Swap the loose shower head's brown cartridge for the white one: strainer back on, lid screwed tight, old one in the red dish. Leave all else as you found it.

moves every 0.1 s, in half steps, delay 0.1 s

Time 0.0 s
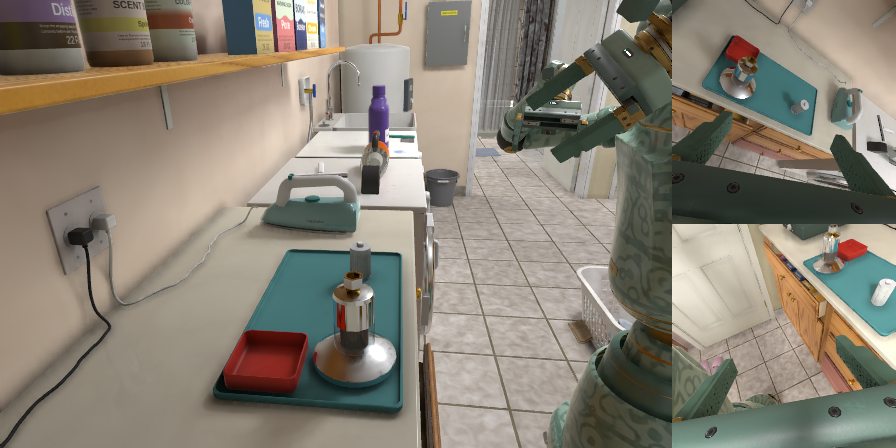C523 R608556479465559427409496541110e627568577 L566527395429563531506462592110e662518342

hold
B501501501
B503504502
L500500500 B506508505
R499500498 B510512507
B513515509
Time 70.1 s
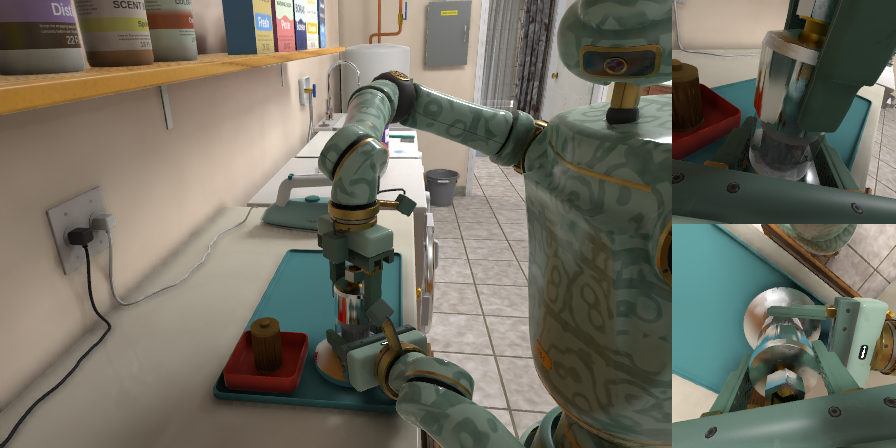C523 R505591390500600500564500423061e523524459 L502603395457520588590500543060e575612298

R500506500
hold
hold
hold
R501500498499510502500
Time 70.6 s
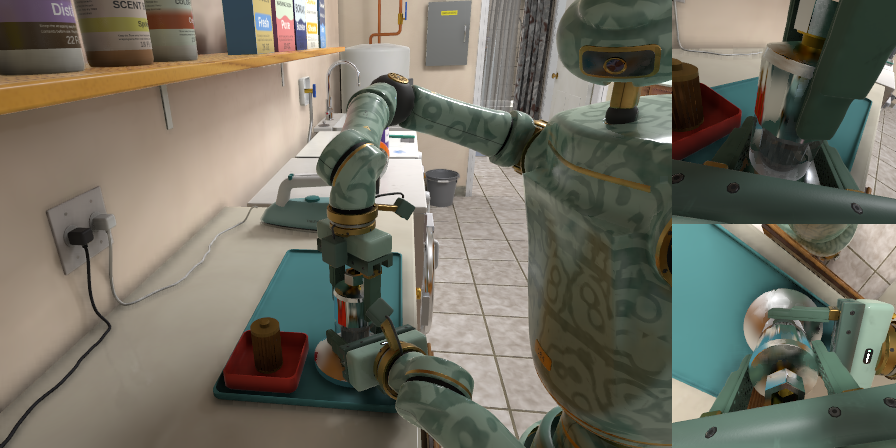C523 R505592391501600500564500423061e523524459 L502603395458521588590500543060e575612298

R501500498499528502500
R501500498499562502500
R501500498500592500500
R501500498500606500500
R501500498500610500500
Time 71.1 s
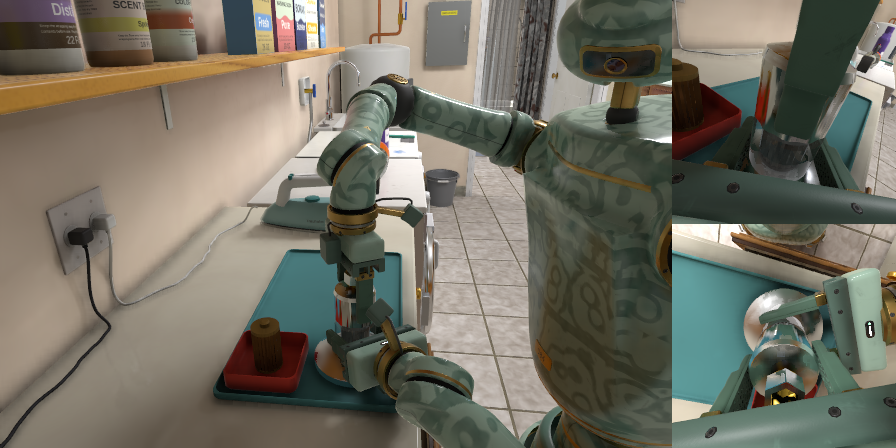C523 R505592391501600500515500401061e523525460 L502603395458521588590500543060e575612298

R501500496500610500500
R501500496500610500500
R501500496498608499500
R501500498498610499500
R501500496498608499500
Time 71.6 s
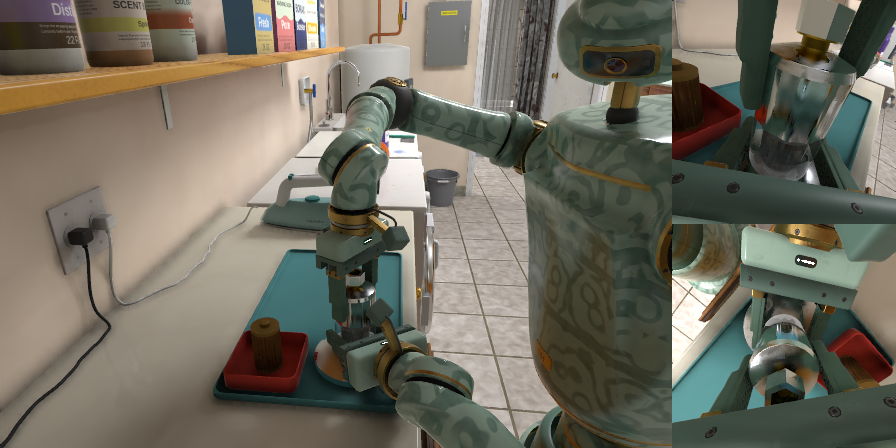C523 R505592391500600500423500437061e522527460 L502603395458521588590500543060e575612298

R501500496498610499500
R501500496498610499500
R501500496498610499500
R501500496498608499500
R501500496496610499500e494522507
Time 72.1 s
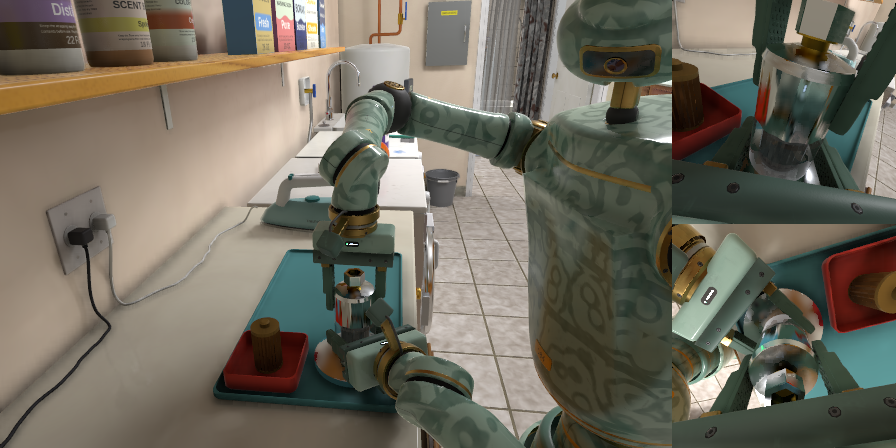C523 R505592391499600501406499535061e522529460 L502603395458521588590500543060e575612298

R501500496496610499500
R501500498496608499500
R501500498496610499500
R501500498496610499500
R501500498496610499500
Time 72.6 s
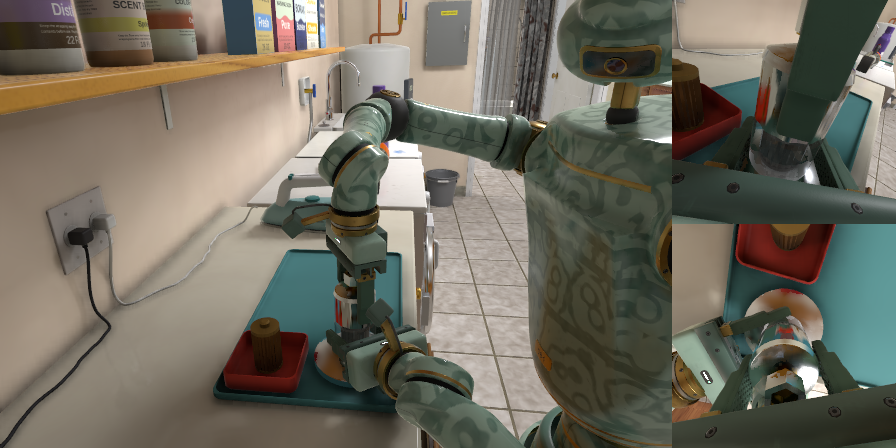C523 R505592391500600502484498599061e521533461 L502603395457521588590500543060e575612298

R501500498498610501500
R501500498498608501500
R501500498498608501500
R501500498498608501500
R500500500498608501500
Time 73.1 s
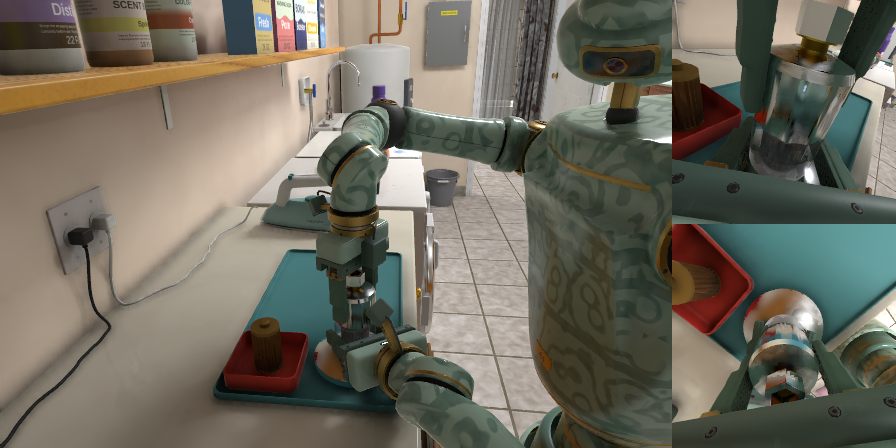C523 R505592390501600501577499564061e520537461 L502603395457521588590500543060e575612298

R500500500498610501500
R500500500498608501500
R500502500499608502500e496530499
R500502500500602500500
R502502501499574502500
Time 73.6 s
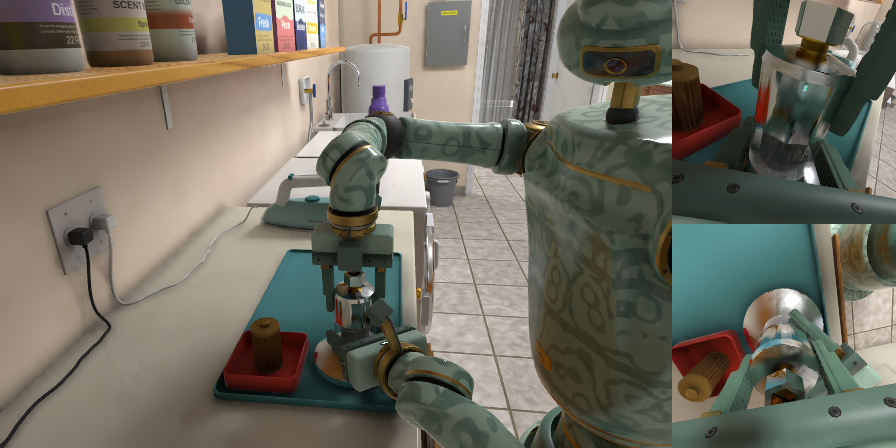C523 R505592390501600500594499466061e519544461 L502603395458521588590500543060e575612298

R502500501499540502500
R502502501500516500500
hold
hold
R500498500500500500500
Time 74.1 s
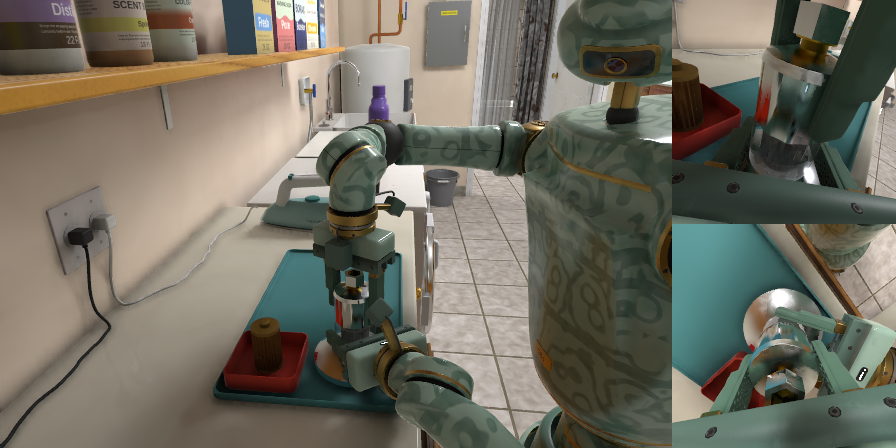C523 R505592390501600500581499441061e519545461 L502603395458521588590500543060e575612298

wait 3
R502500501500498500512
R502500501499494502500
R502502501499482502500
R500500500500466500500
R500498500500436500500
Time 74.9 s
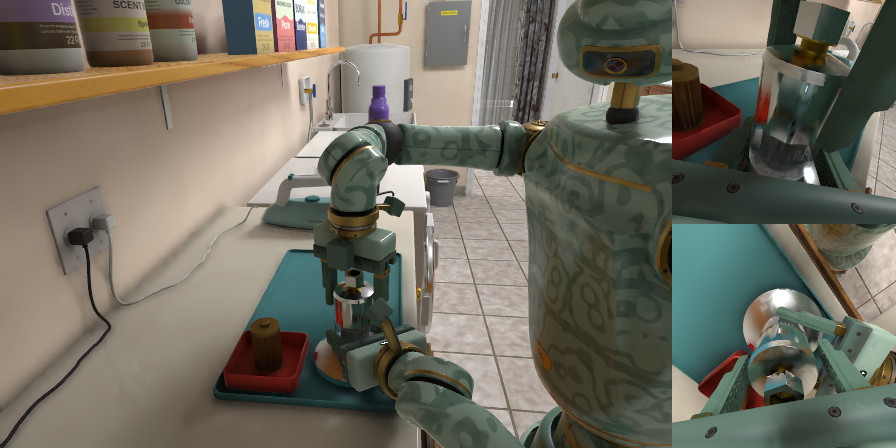C523 R505593390500600500587500450073e519544461 L502603395458521588590500543060e575612298

R502498501500408500500
R502498501499394502500
R500498500499392502500
R500498500500392500500
R500500500500392500500
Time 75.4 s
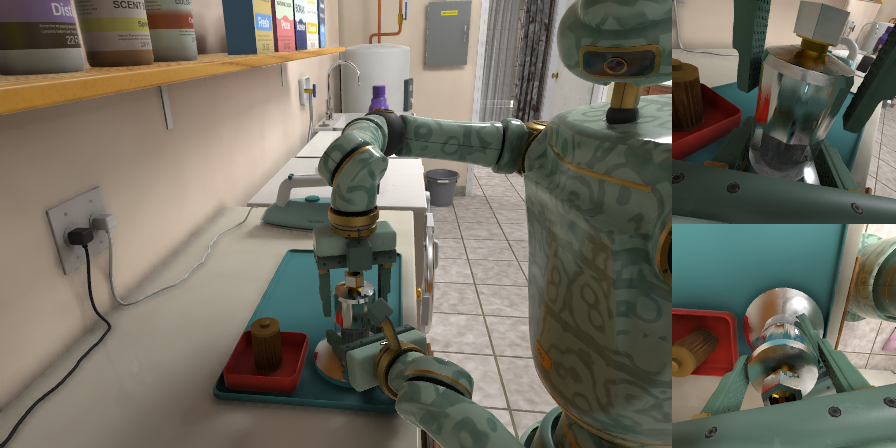C523 R505592390500600500593500538073e520538461 L502603395458521588590500543060e575612298

R500498500499392502500
R502498501499392502500
R502498501499390502500
R500500500500392500500
R500498500500392500500
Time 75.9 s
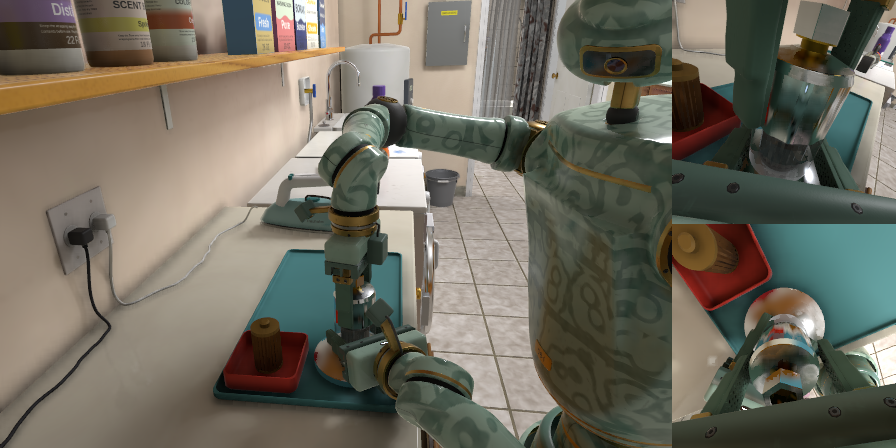C523 R505592390500600500514500599073e521533461 L502603395458521588590500543060e575612298

R500498500499392502500
R500498500499392502500
R500498500499392502500
R502498501499392502500
R502498501499392502500
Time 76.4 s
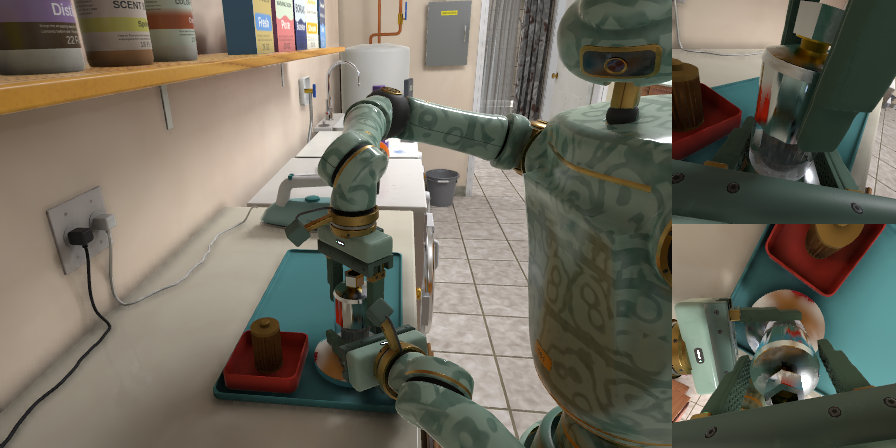C523 R505592390500600500422500562073e522529461 L502603395458521588590500543060e575612298

R500500500502392501500
R500500500502392501500
R500498500500392500500
R502498501500392500500
R502498501499392502500
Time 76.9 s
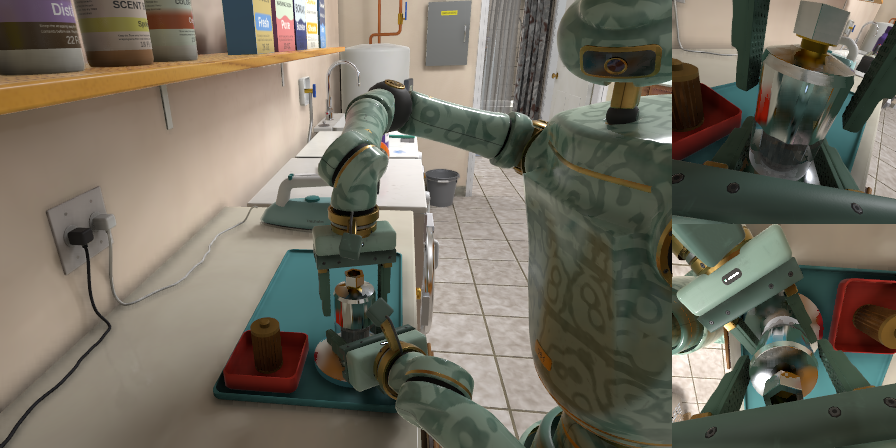C523 R505592390500600500407500464073e522527460 L502603395458521588590500543060e575612298

R500500500499392502500
R500500500500392500500
R500498500500390500500
R502498501499392502500
R502498501501392502500
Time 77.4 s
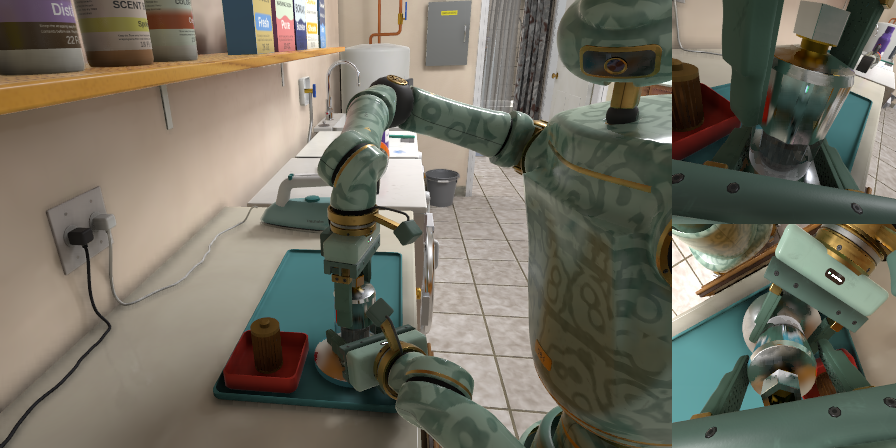C523 R505592390500600499485499401073e523525460 L502603395458521588590500543060e575612298

R500498500502394501500
R500500500500398500500
R499500502500424500500
R501498502500456500500
R502498501500480500500
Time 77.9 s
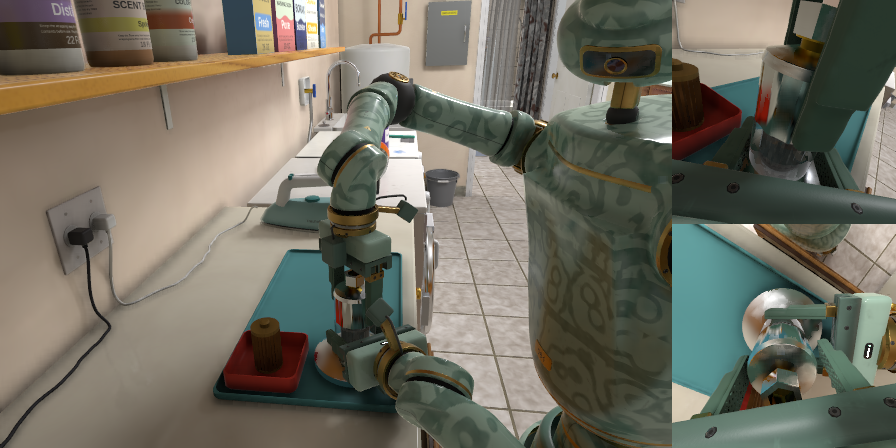C523 R505592390501600500565500424073e523524459 L502603395457521588590500543060e575612298

hold
hold
R500502500500500500500
R499504502500500500481
hold
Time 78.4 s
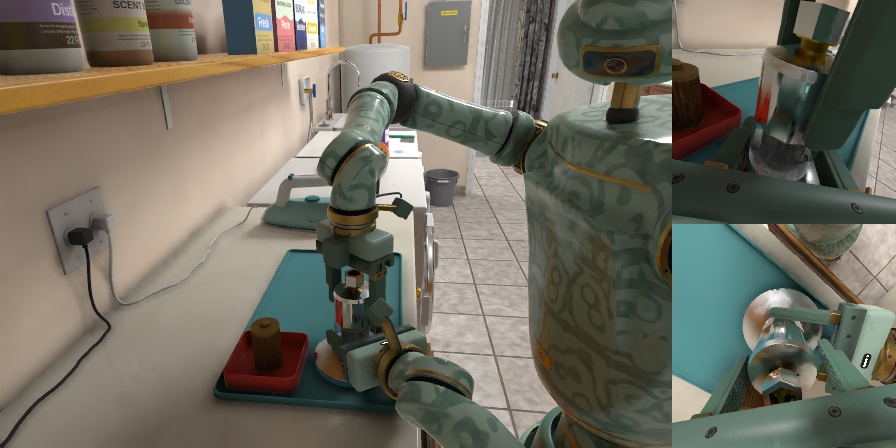C523 R505592390501600500570499428073e523524459 L502603395457521588590500543060e575612298

hold
hold
R502498501500502500500
R502498501500512500491
R502498501500528500500
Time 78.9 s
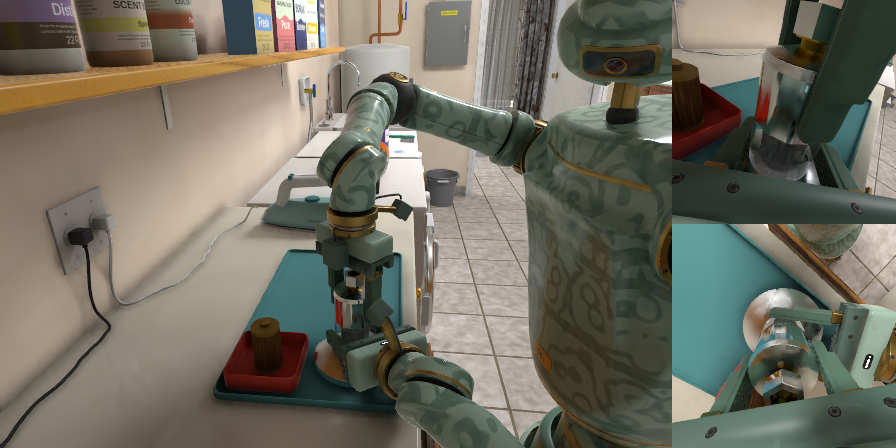C523 R505593391501600500567500426061e523524459 L502603395458521588590500543060e575612298

R502498501500562500500
R502498501500594500500
R502498501500606500500
R502498501500608500500e496512501
R502498499499610498500
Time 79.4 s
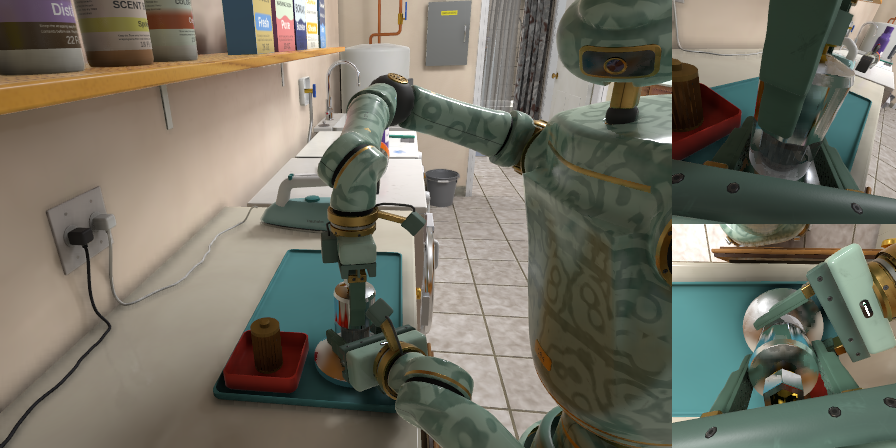C523 R505593391500600500490500401061e523525460 L502603395458521588590500543060e575612298

R502498499499608498500
R502498499499606498500
R502498499499608498500
R501498498498608499500
R501498498496608499500
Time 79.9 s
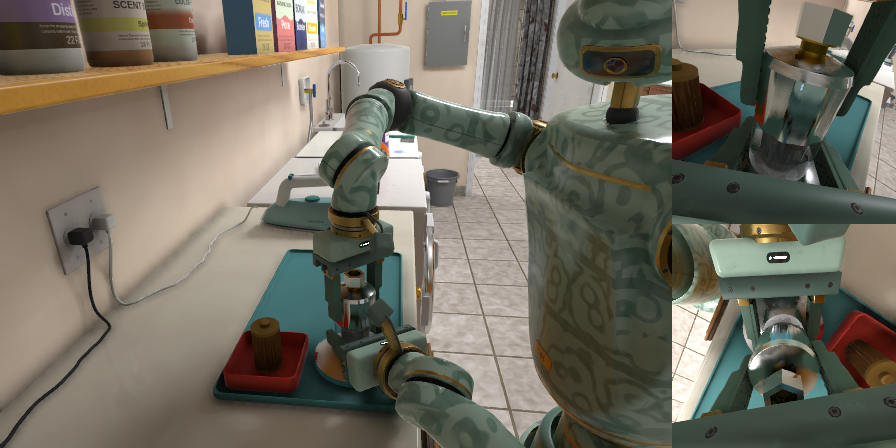C523 R505593391499600501409500458061e522527460 L502603395458521588590500543060e575612298

R501498498496610499500
R501498498496608499500
R501498498496608499500
R499500498496610499500
R499498498496610499500
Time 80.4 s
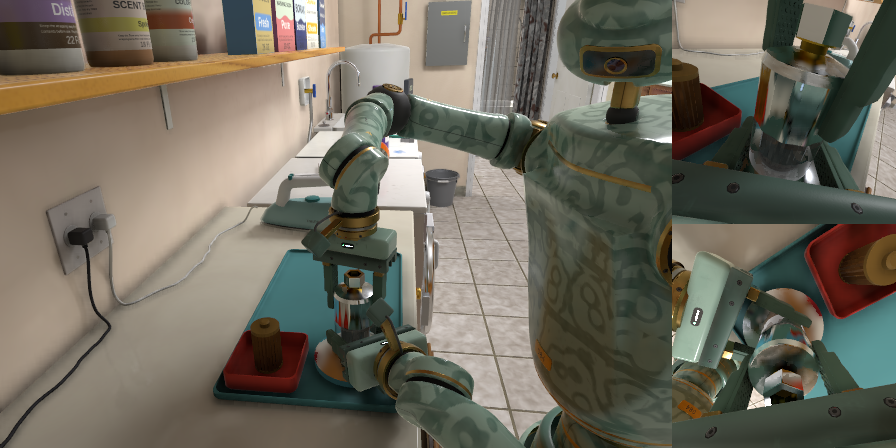C523 R505593391500600501419499558061e522530460 L502603395458521588590500543060e575612298

R499500498496608501500
R499500498496608501500
R498500499496608501500
R498500499498608501500e495522509
R498500499498608501500
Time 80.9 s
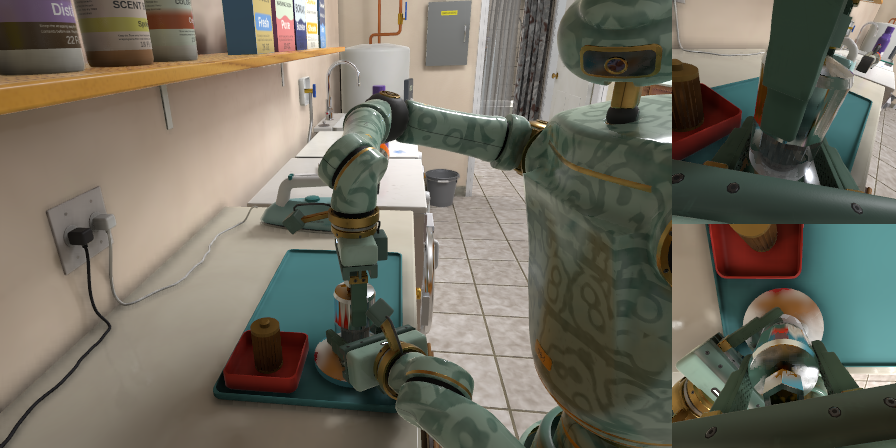C523 R505593391501600502509498600061e521533461 L502603395458521588590500543060e575612298

R498500499498608501500
R498500499498608501500
R498500501498610501500
R499500502499608502500
R499500502499608502500
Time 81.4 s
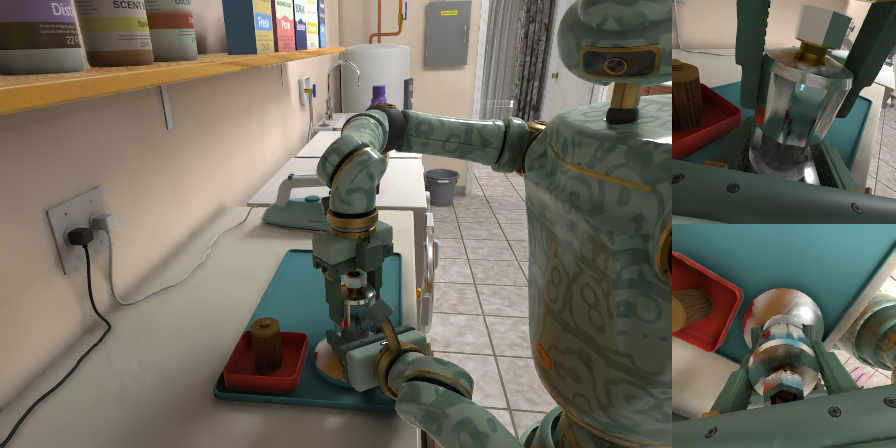C523 R505593390501600501591499542061e520538461 L502603395458520588590500543060e575612298

R499500502499608502500
R499500502500608500500
R501500502500604500500
R501500502500576500500
R501500502500542500500
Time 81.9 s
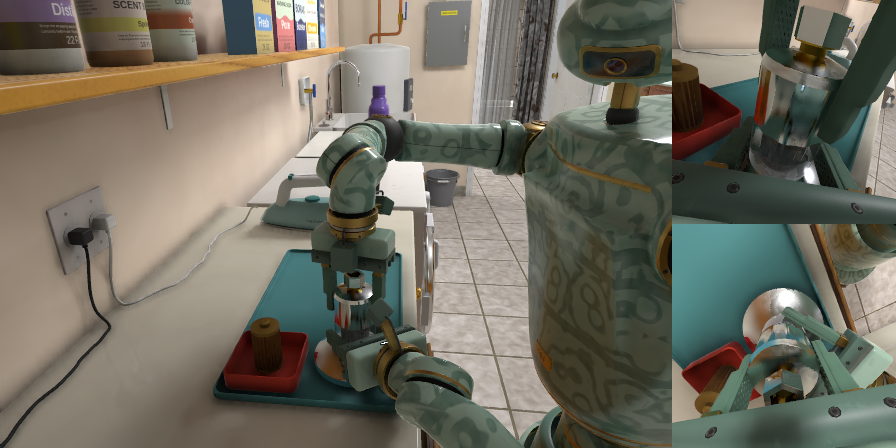C523 R505593390501600500588499452061e519543461 L502603395458521588590500543060e575612298

R501500502500518500500
R501500502500506500500
hold
hold
R501500502500496500512
R501500502500490500500
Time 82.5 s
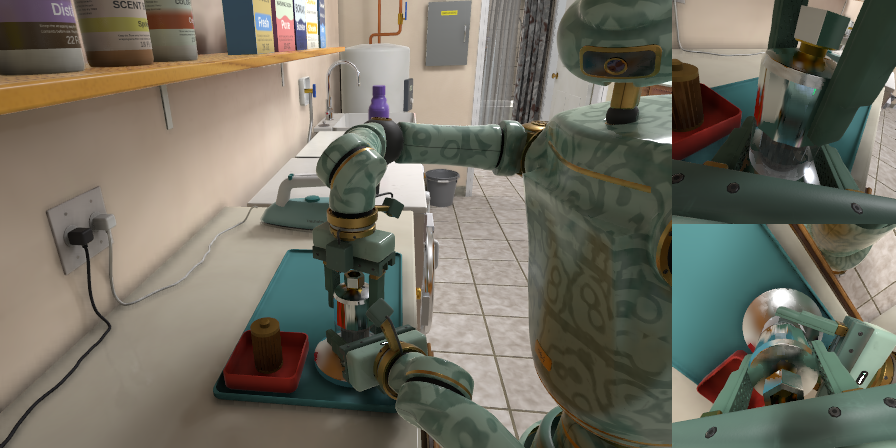C523 R505593390501600500583499445061e519544462 L502603395458520588590500543060e575612298

R501500502500466500500
R502498501499440502500
R502498501499416502500
R500498500500398500500
R500498500502394501500
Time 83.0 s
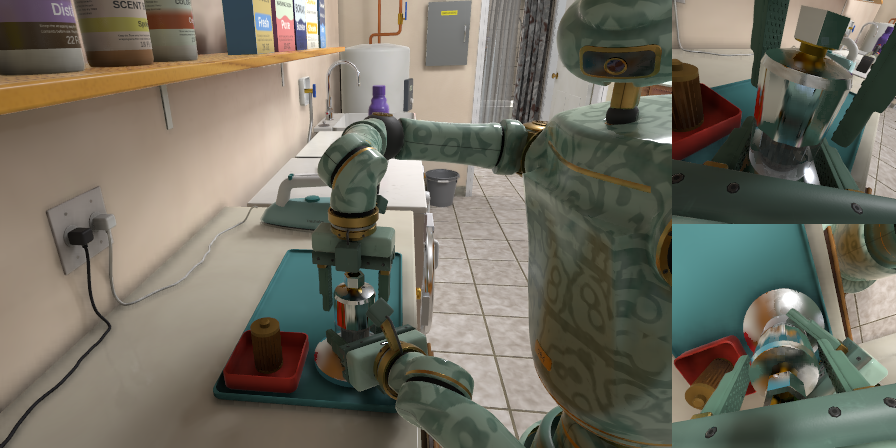C523 R505593391500600500600500495073e519540462 L502603395457521588590500543060e575612298

R501498498499392502500
R500498500499392502500
R501500502500392500500
R502498501500392500500
R500498500499392502500
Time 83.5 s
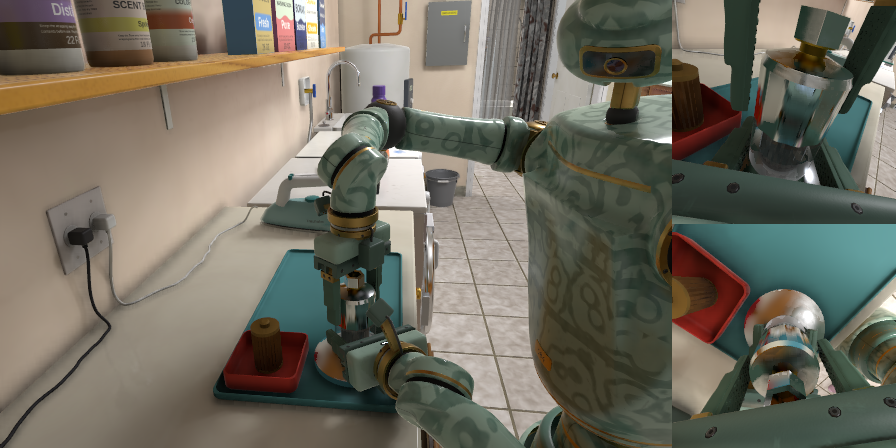C523 R505593391500600500555500584073e520535461 L502603395457520588590500543060e575612298

R500498500499392502500e501492496
R500500500500390500500
R500500500500392500500
R500498500499394502500
R502498501499408502500
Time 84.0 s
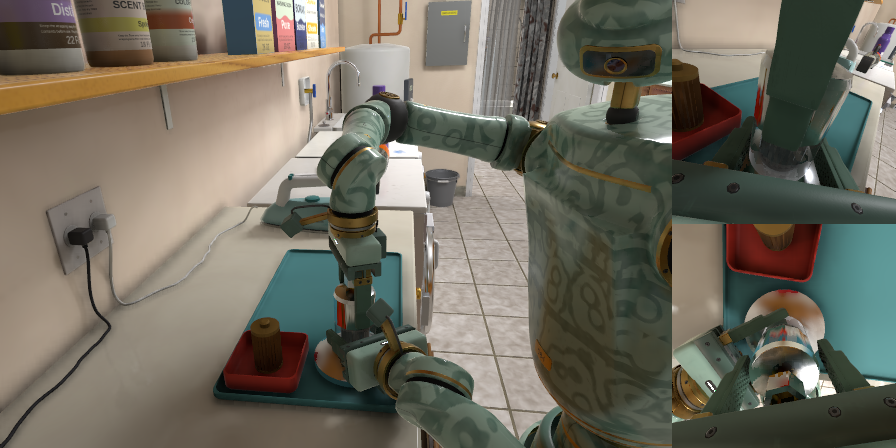C523 R505593391500600500455500589073e521531461 L502603395458521588590500543060e575612298

R502498501500428500500
R500498500500458500500
hold
hold
R501500502
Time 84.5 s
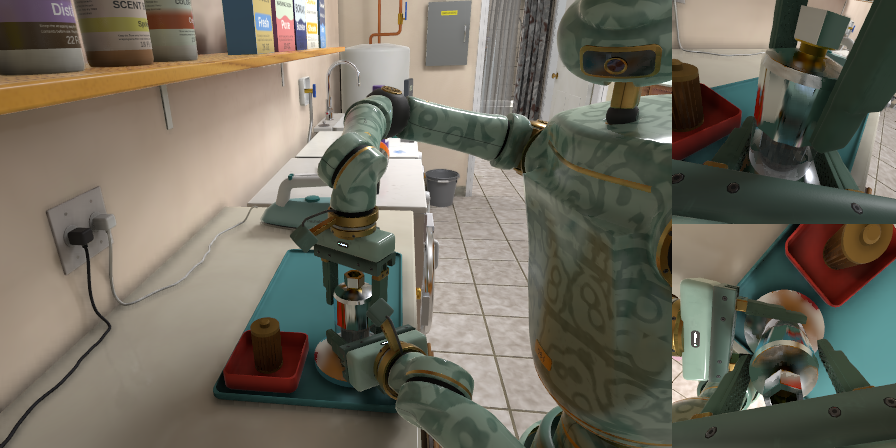C523 R505593391500600500421500561073e521530461 L502603395458520588590500543060e575612298

R501502502500500500481
hold
hold
hold
R499500502500506500500
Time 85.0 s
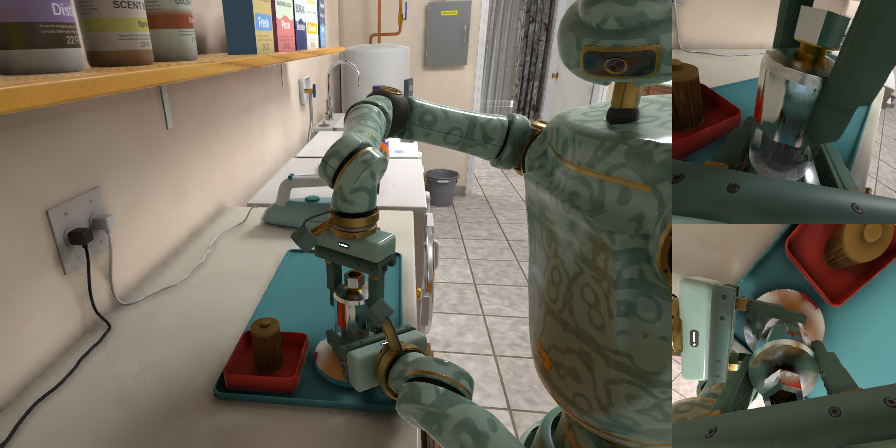C523 R505593391500600500421500561060e521530461 L502603395457520588590500543060e575612298

R499500502500530500492
R499500502500556500500
R499500502500568500500
R499500502500566500500
R499500502500554500500
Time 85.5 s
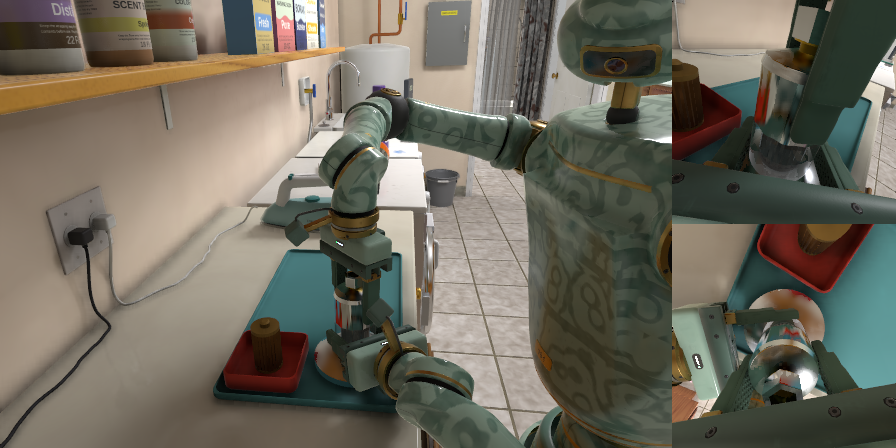C523 R505593391500600500452500588060e521532461 L502603395457520588590500543060e575612298

R499500502500542500500
R499500502500534500500
R499500502500534500500
R499500502500534500500
R499500502500532500500
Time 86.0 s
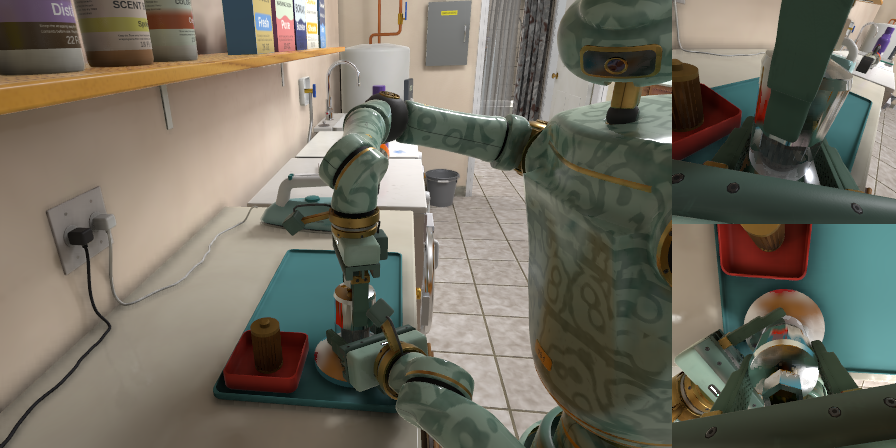C523 R505593391500600500489500599060e521533461 L502603395457520588590500543060e575612298

R499500502500532500500
R499500502500534500500
R499500502498534499500
R499500502498534499500
R499500502500534500500
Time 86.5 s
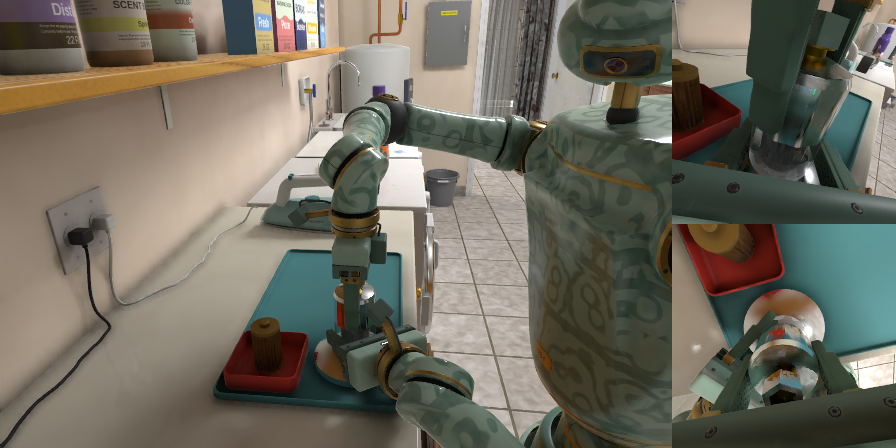C523 R505593391500600500520500598060e520534462 L502603395457521588590500543060e575612298

R499500502500534500500
R501500502500534500500
R501500502498534499500
R501500502499532498500
R501500502501532498500
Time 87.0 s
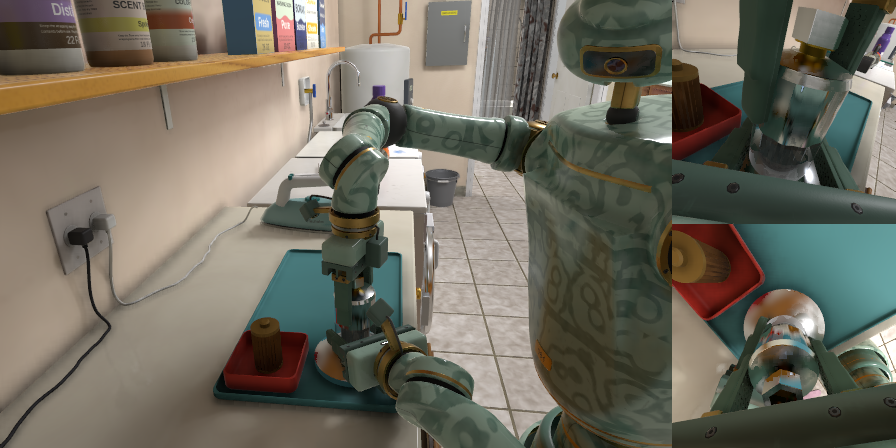C523 R505593391500600500550500586060e520535462 L502603395457521588590500543060e575612298

R501500502500534500500
R501500502498534499500
R501500502499534498500
R501500502499532498500
R501500502500532500500
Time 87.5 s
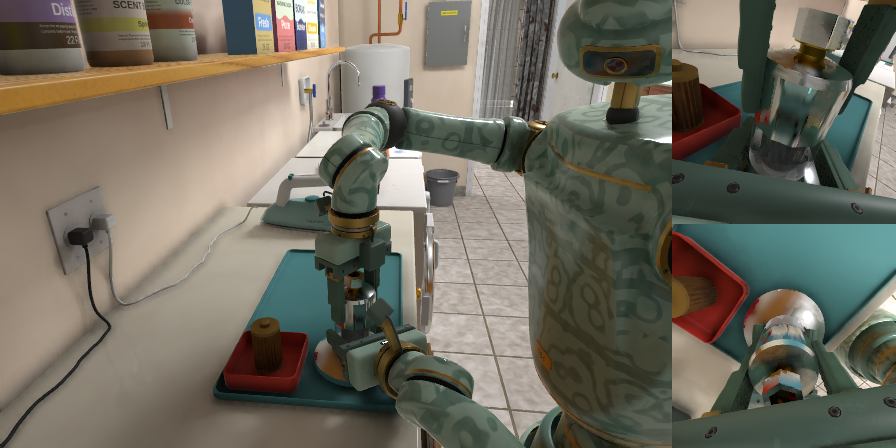C523 R505593391500600501575500566060e520536462 L502603395457521588590500543060e575612298

R501500502498534499500e497514503
R501500502499534498500
R501500502499534498500
R501500502498534499500
R501500502498532499500
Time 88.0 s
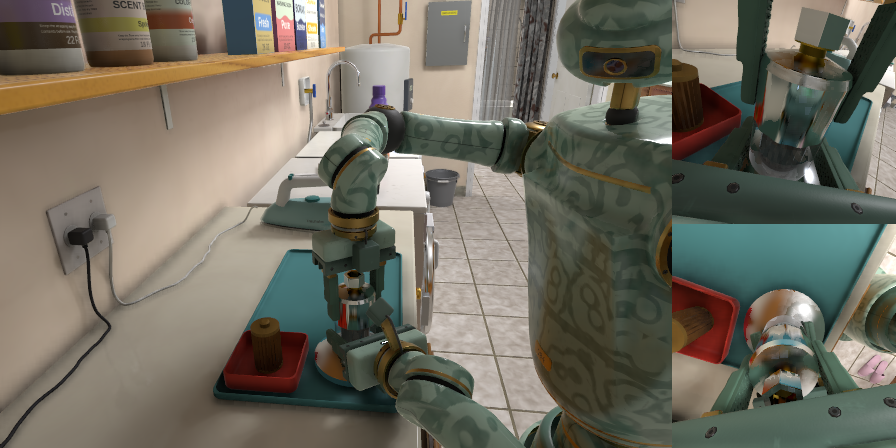C523 R505593391500600501592500539060e520539462 L502602395457521588590501543060e575612298

R499500502501532498500
R501500502500534500500
R501500502498534499500
R501500502498532499500
R501500502498534499500
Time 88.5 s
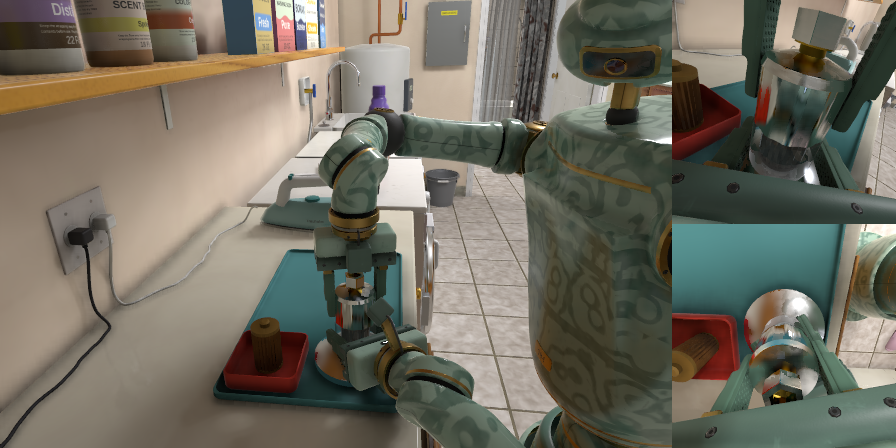C523 R505593391500600500600500509060e519540462 L502602395458521588590501543060e575612298

R501500502500534500500
R501500502498534499500
R501500502498534499500
R501500502498532499500
R501500502500532500500
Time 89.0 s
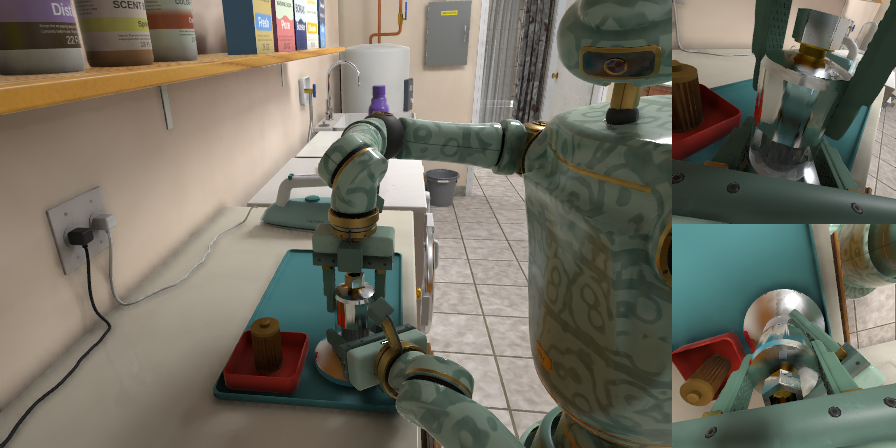C523 R505593391500600500597500477060e519542462 L502602395457521588590501543060e575612298

R501500502500534500500
R499500502498534499500
R501500502498534499500
R501500502500530500500
R501500502500518500500
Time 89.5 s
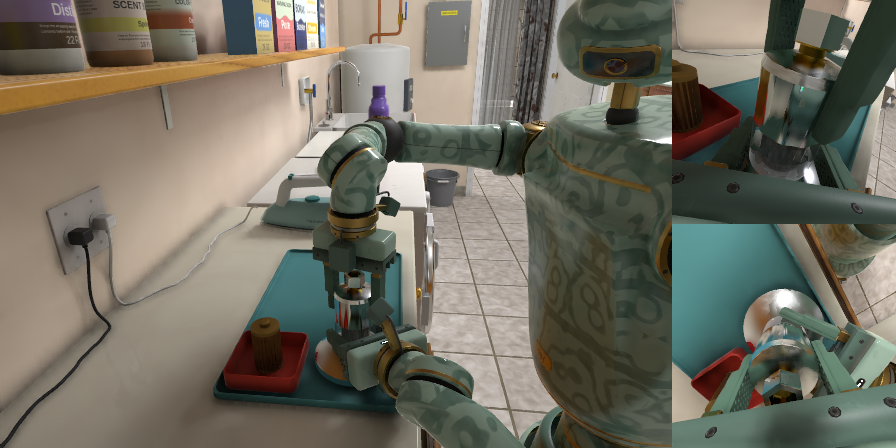C523 R505593391500600500585500447060e519544462 L502602395458520588590501543060e575612298

hold
hold
R500500500
hold
hold
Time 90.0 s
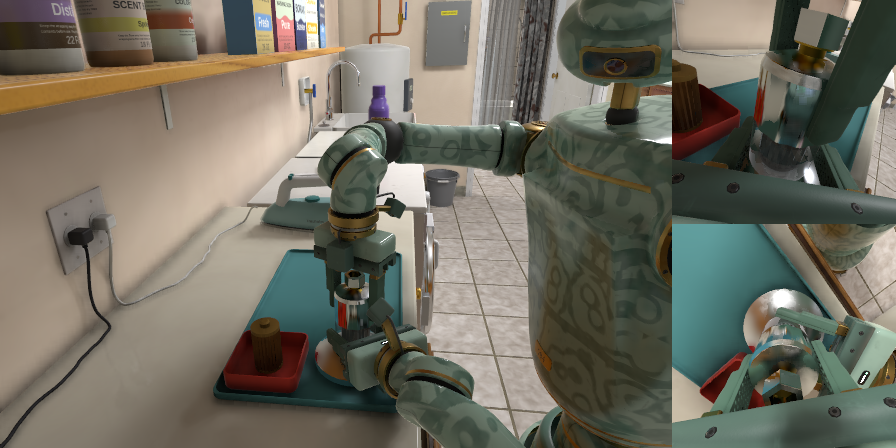C523 R505593391500600501582500443060e519544461 L502603395458520588590500543060e575612298

hold
R500500500500500500500
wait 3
R500500500500500500513
R500500500498498499500
R502498501498492499500
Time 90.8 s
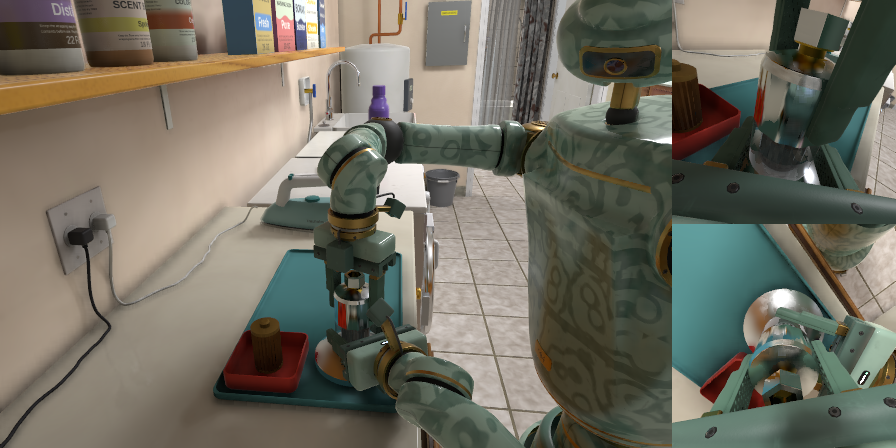C523 R505593391500600501582500443073e519544462 L502603395458520588590500543060e575612298

R502498501500468500500
R500498500499440502500
R500498500499416502500
R500498500500400500500
R502498499500394500500
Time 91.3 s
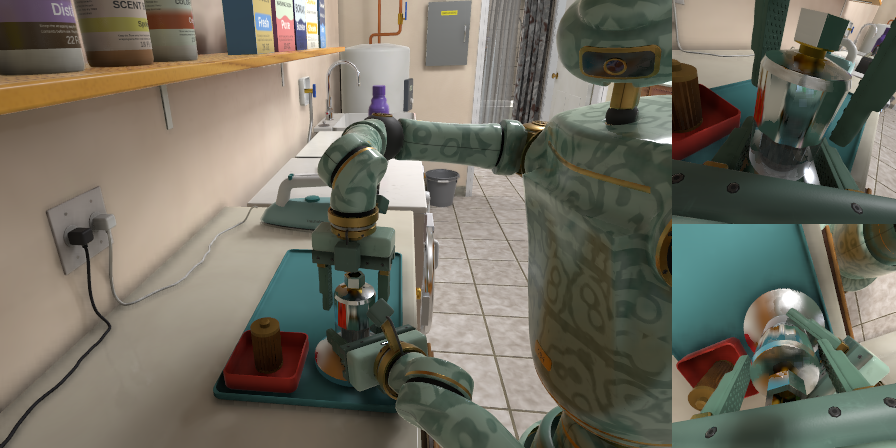C523 R505593391500600500600500492073e519540462 L502603395458520588590500543060e575612298

R502498499500392500500
R500498500501392502500
R500498500499394502500
R500498500500408500500
R500500500500430500500
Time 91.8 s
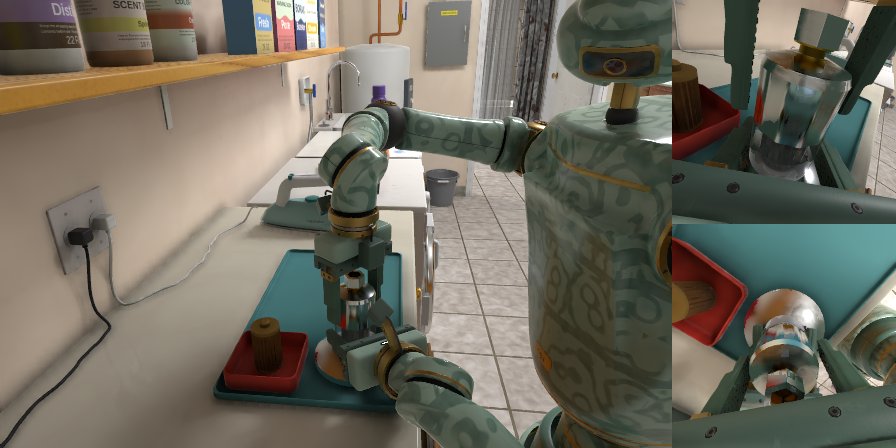C523 R505593391500600500559500581073e520535462 L502603395458520588590500543060e575612298

R500500500500460500500
hold
hold
hold
R502500501
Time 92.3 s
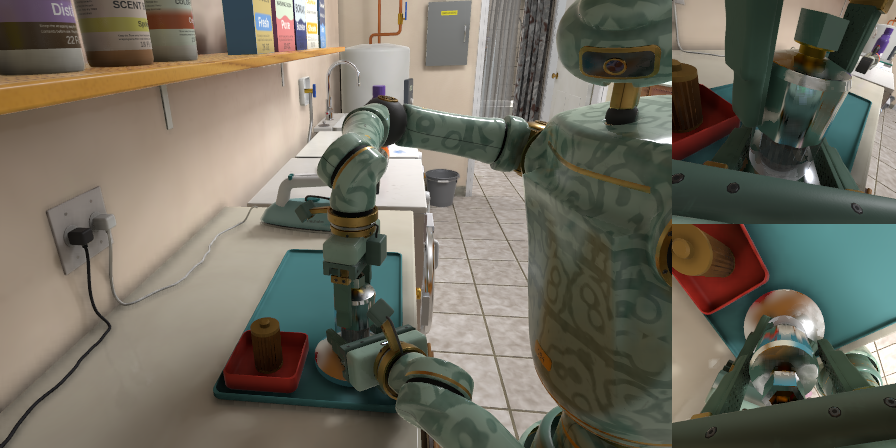C523 R505593391500600500537500593073e520534462 L502603395458520588590500543060e575612298

R504502501500500500481
hold
hold
hold
R502500501500502500500
R502500501500512500500
